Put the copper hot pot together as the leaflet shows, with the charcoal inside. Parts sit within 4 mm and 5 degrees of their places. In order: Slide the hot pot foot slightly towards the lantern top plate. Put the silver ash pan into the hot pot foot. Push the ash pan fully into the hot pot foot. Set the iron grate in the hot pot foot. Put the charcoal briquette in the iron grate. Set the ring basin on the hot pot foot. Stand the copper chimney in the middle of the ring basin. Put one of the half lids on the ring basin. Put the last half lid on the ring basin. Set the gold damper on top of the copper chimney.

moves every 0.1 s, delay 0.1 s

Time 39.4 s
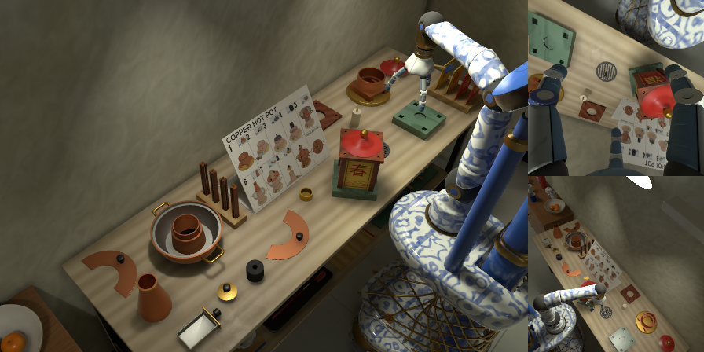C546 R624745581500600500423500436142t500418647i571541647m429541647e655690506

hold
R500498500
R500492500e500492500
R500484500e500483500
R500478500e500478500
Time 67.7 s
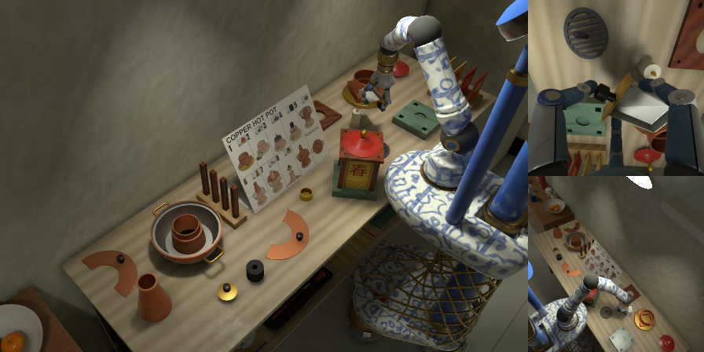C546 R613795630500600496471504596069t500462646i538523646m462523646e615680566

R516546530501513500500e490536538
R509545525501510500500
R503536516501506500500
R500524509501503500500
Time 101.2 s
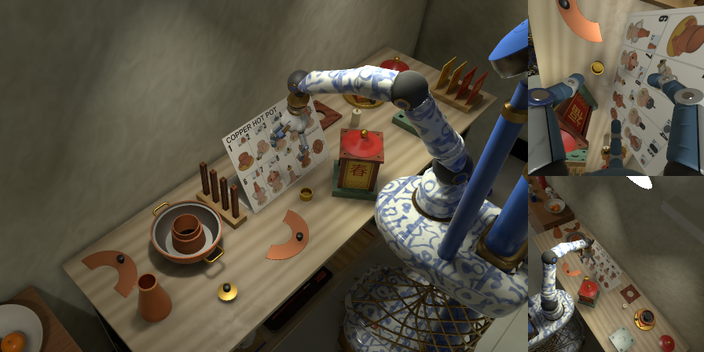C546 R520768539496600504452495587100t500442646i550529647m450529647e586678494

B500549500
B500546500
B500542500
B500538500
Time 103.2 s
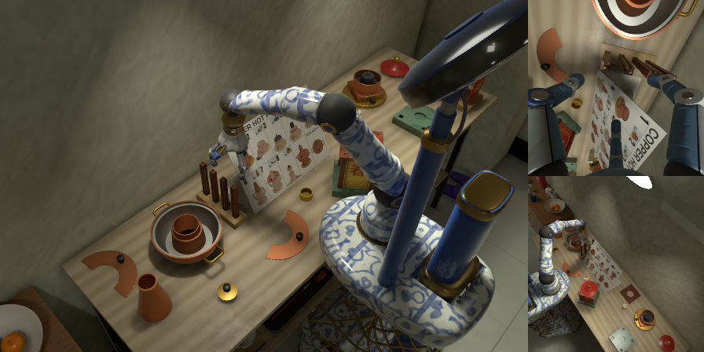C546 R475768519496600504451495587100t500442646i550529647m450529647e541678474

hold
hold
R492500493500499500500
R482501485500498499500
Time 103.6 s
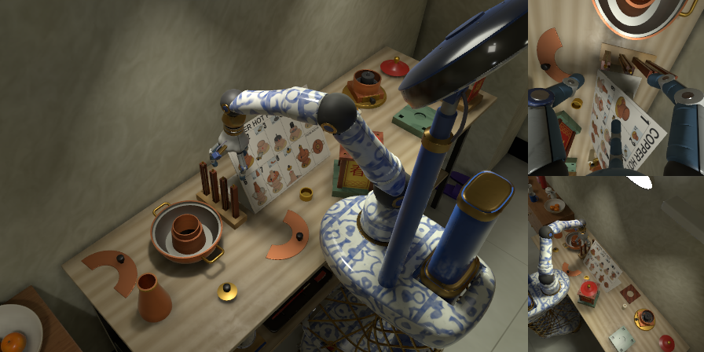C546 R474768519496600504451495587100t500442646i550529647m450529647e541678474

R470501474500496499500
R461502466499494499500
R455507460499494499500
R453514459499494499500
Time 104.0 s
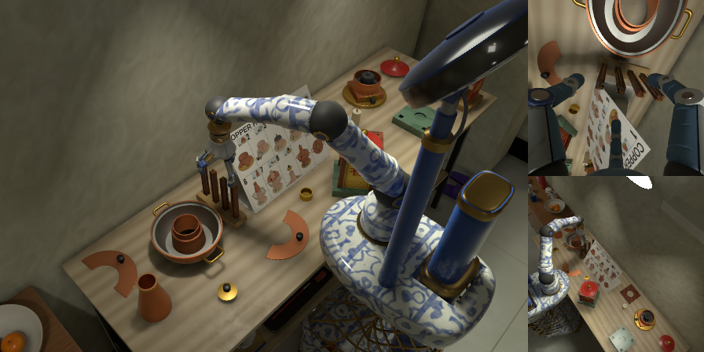C546 R463768509497600503447496585100t500442646i550529647m450529647e534684471

R456525461499493499500
R461535465498493499500
R467543471498494500500
R474544478499496500500e477538495
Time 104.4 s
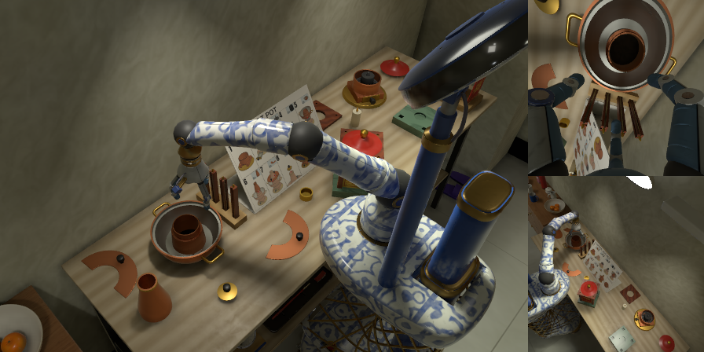C546 R444778493500600501439499579100t500442646i550529647m450529647e521698469

R484536487
R492526494500499501500
R497513499
hold
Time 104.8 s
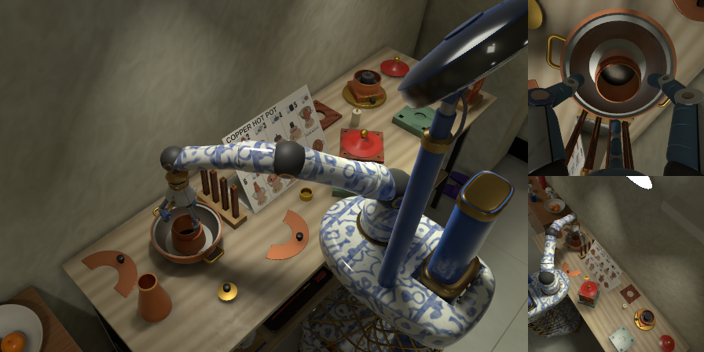C546 R437793486500600501436500577100t500442646i550529647m450529647e513711467

hold
hold
hold
R500508501t500505500i498499500m502499500
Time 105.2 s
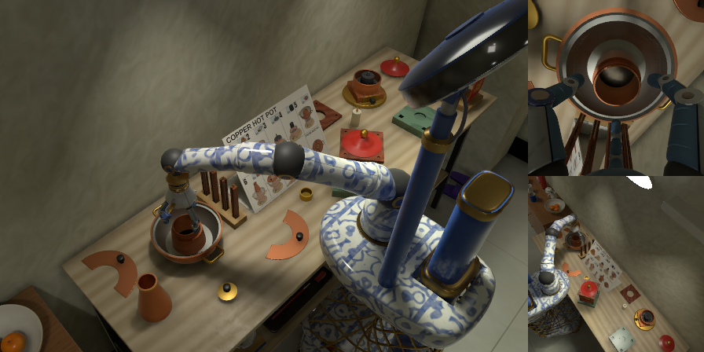C546 R436795486499600500436499577100t500442646i550529647m450529647e513711467

R500516502t500507500i496498500m504498500
R499520502
R499519501t500502500i496498500m504497500
R500517500500499500500i496497500m504497500
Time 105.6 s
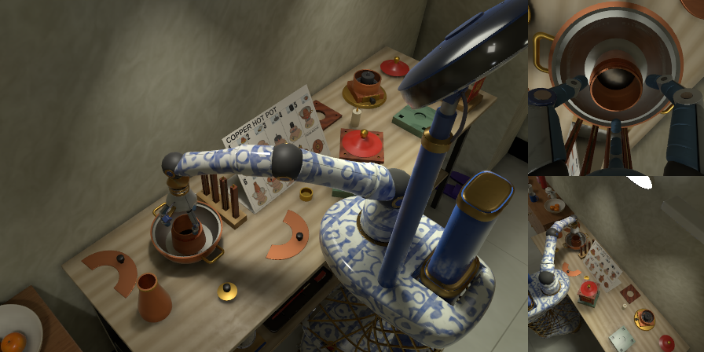C546 R436800487500600500436499577092t500448646i547528647m453528647e512714468

R500513500m504497500
R501507500t500504500i496497500m504498500
Rt500505500i496498500m504498500
Rt500501500i500500499m501500500
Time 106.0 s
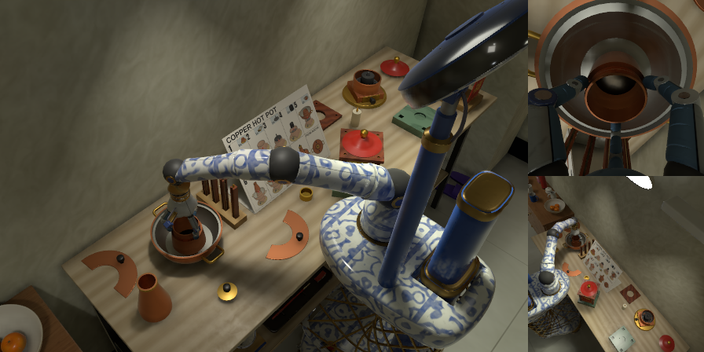C546 R436806487500600500435499576086t500449646i544525647m457525647e511716468

Rt500510499i486492498m514492498
Rt500522496i472483492m528483492
Rt500531492i462478486m538478485
Rm537478486
Ri463479487
Rt500529493
hold
hold
R500498501
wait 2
R501488500
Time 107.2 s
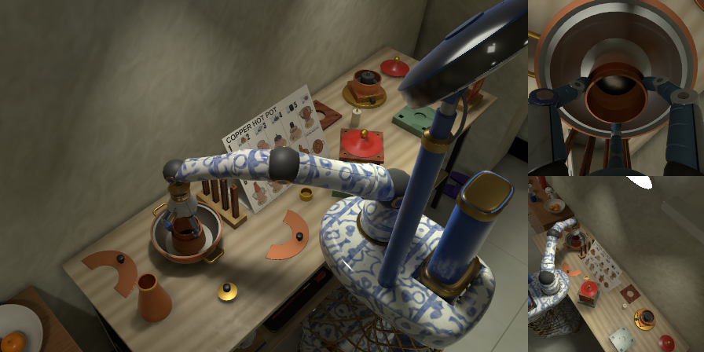C546 R436806487500600500435499576080t500452646i542524646m459524646e511716468

R501475500
R502458501500501500500
R503445503
R504440504500502500500
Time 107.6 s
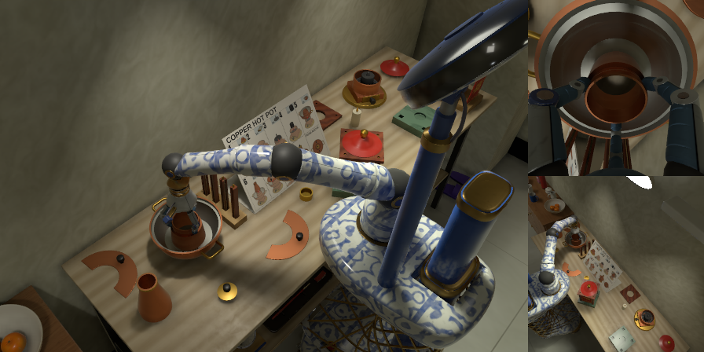C546 R436797487500600501435499576080t500452646i542524646m459524646e513712468

R505439505500503500500
R508441506500504500500e510482503
R511442509500505500500e511482503
R516446514500507500500
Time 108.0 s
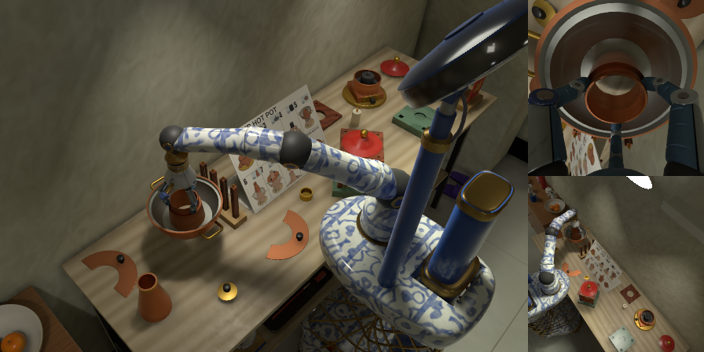C546 R438773489499600501439499579080t500452646i542524646m459524646e518703470

R520448520500510500500
R525454526500513499500
R528459528500515499500
R532465532500517500500
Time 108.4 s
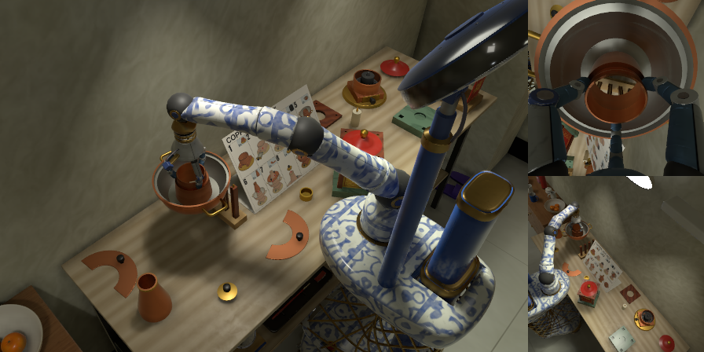C546 R446753497500600501450499587080t500452646i542524646m459524646e524694472

R535469534500518500500
R536471536500519500500
R536473536500519499500
R537476537500519499500
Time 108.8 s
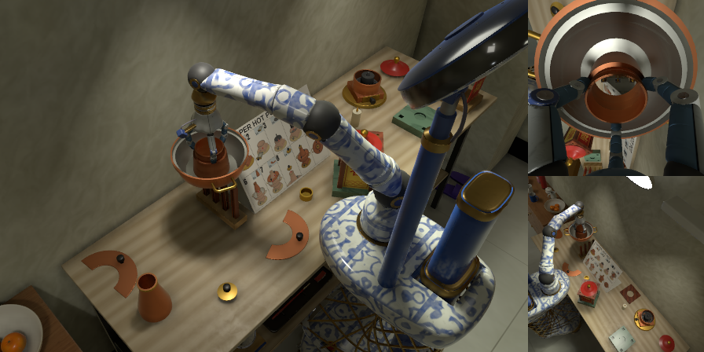C546 R460740511499600500474500597080t500452646i542524646m459524646e534684476

R537481536500519500500e517487506
R536487535500519500500
R536491536500519499500
R536495537500519499500
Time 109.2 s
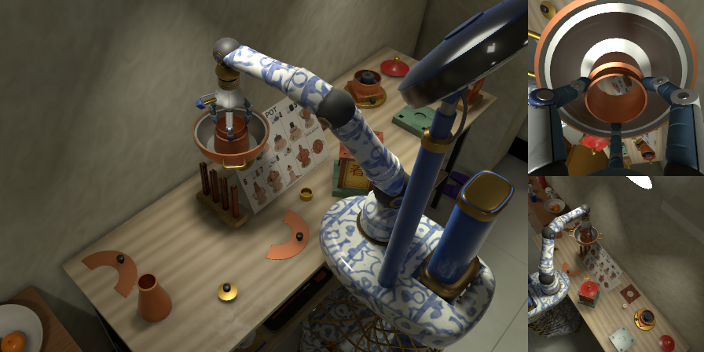C546 R476733526499600500502500600080t500452646i542524646m459524646e542678479

R536496536501519500500
R537496535501519500500
R537496536500519500500
R536497537500519499500
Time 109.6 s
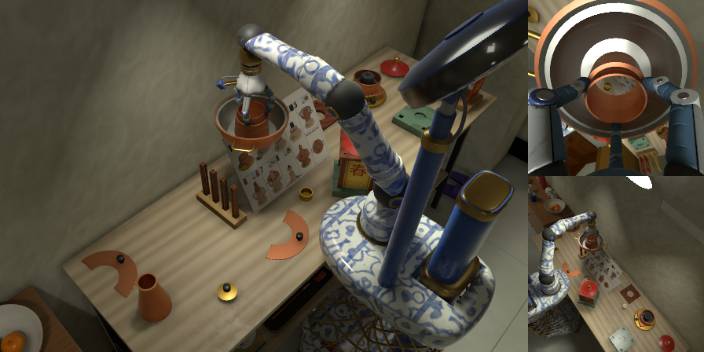C546 R491732542499600500530500595080t500452646i542524646m459524646e547675483

R536497536500519499500
R536496535501519500500e500501511
R537496536501519500500e499502513
R535497535500519500500
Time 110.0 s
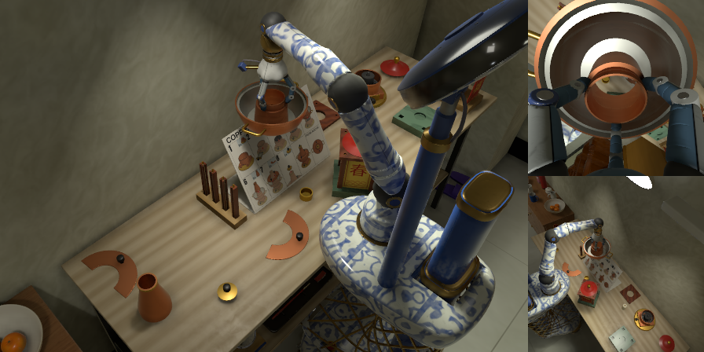C546 R507731557500600500556500583080t500452646i542524646m459524646e549675488

R533497534500518500500
R526496527501514500500
R518496517501509499500
R509497507
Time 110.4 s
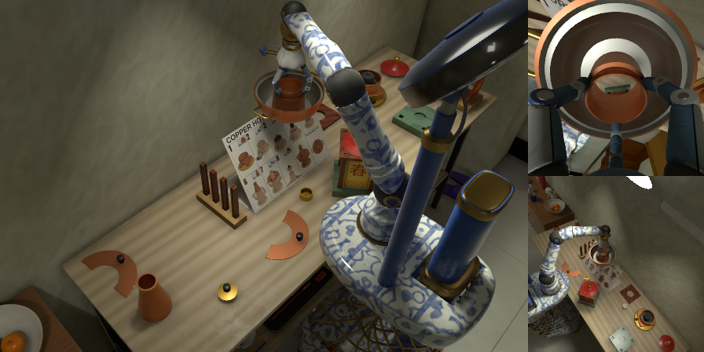C546 R520731571500600500575500566080t500452646i542525646m459524646e549676495

R503497502500501500500
hold
hold
hold
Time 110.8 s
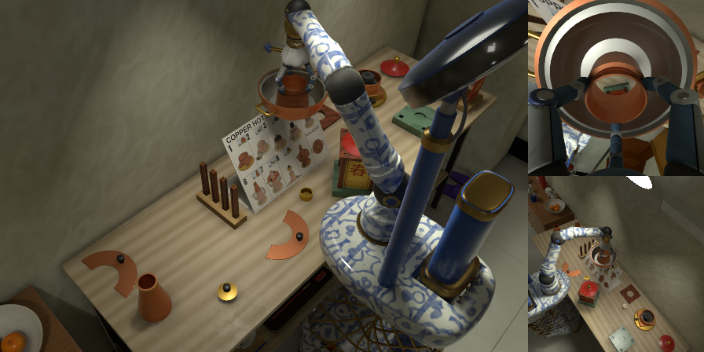C546 R522731573500600500577500564080t500452646i542524646m459524646e549677496

hold
hold
R501498499
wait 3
R500497499 B496498500
B486493500
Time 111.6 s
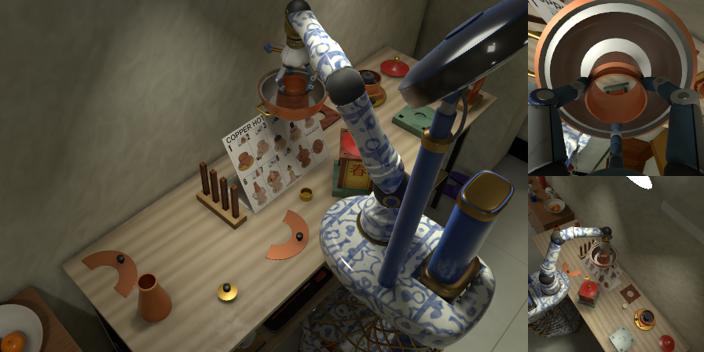C546 R523731573500600500577500564080t500452646i542524646m459524646e549676496

B474487500
B465483499
B465483499
B473487500
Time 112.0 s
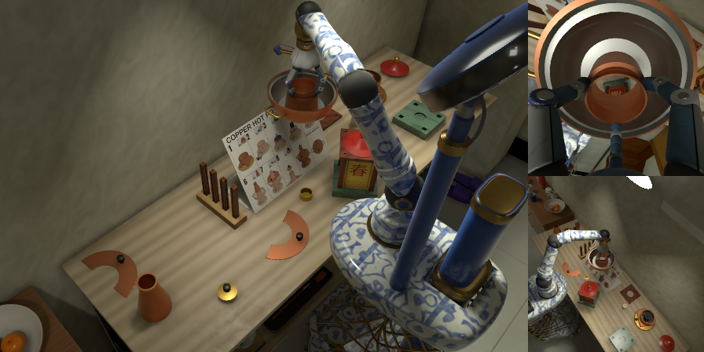C546 R533731570500600500577500564080t500452646i542524646m459524646e559676493

B486493500
B496495500
B501490500
B501481500
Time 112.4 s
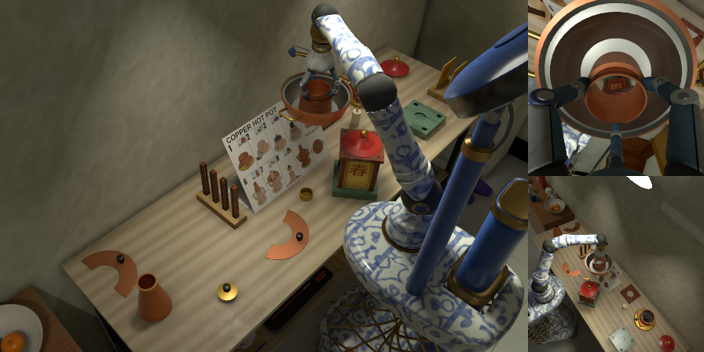C546 R541731567500600500577500564080t500452646i542524646m459524646e567676490

B500472500
B500463500
B500456501
B500451501
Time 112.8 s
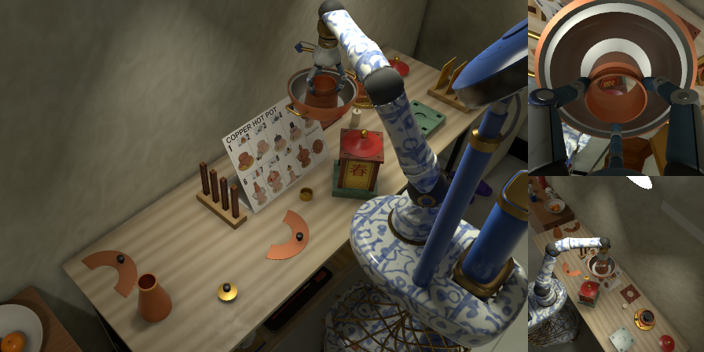C546 R548731575500600500577500564080t500452646i542524646m459524646e575676498

B500446500
B500443500
B500440500
B500441500
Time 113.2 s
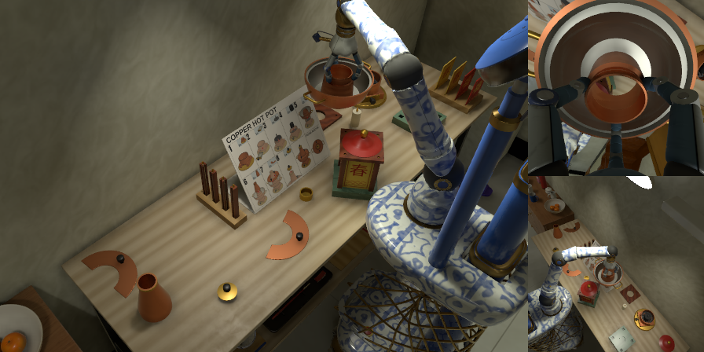C546 R562731588500600500577500564080t500452646i542524646m459524646e590676514

B500442500
B500443501
B500447501
B500452500
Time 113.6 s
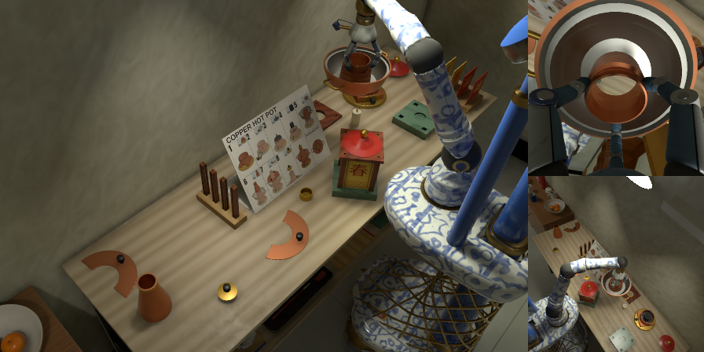C546 R581731608500600500577500564080t500452646i542524646m459524646e608676532

B500459500
B500466500
B500474500
B500483500
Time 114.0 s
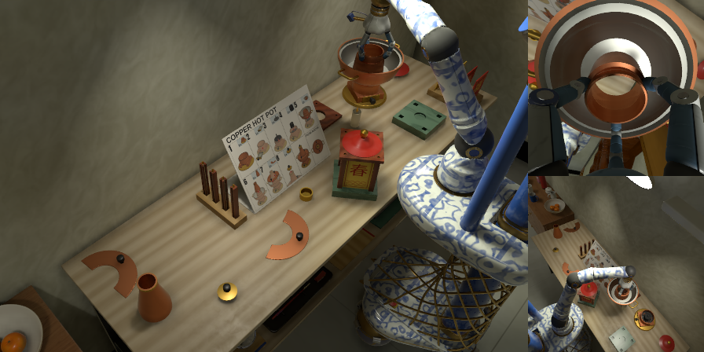C546 R593731620500600500577500564080t500452646i542524646m459524646e620676544

B500492500
B504496500
B513494500
B524489501
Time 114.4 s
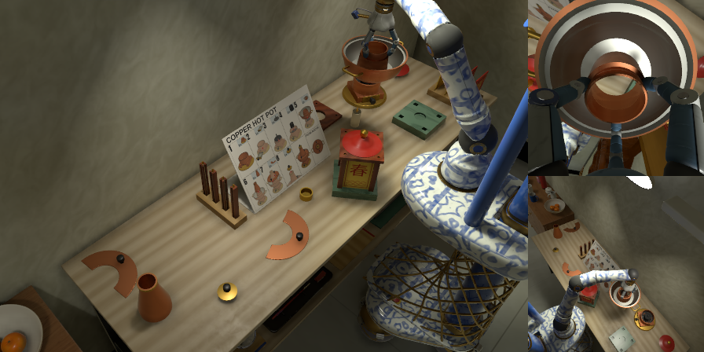C546 R597731624500600500577500564080t500452646i542524646m459524646e624676548

B531484501
B534482500
B534483500
B529485500
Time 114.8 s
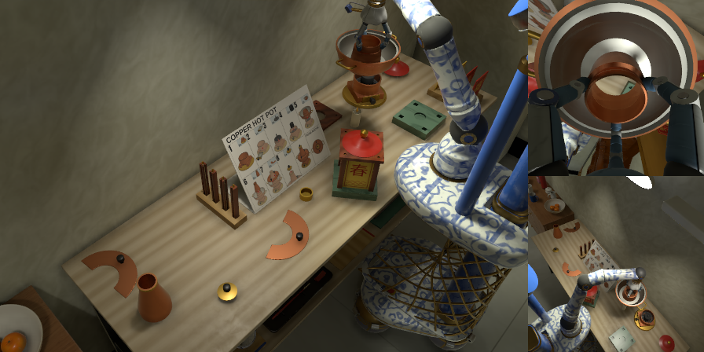C546 R593731637500600500577500564080t500452646i542524646m459524646e619676560

B521489501
B510495500
hold
hold
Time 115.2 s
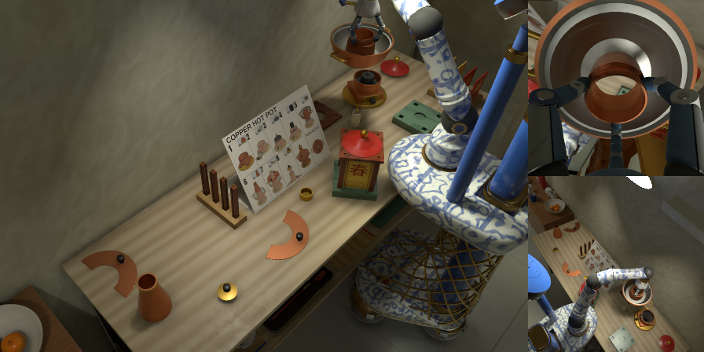C546 R589732647500600500577500564080t500452646i542524646m459524646e616676570

hold
hold
hold
hold
